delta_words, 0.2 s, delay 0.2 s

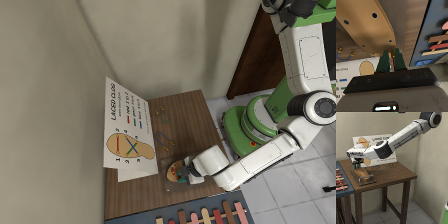R 0 725 126, -47 88 -9, 19 0 -98, 18. Base. Camera 790, -6 85 53, 100 7 0

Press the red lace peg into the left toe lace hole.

R left 3 up 11 away 5 tipaway 3 tipright 14
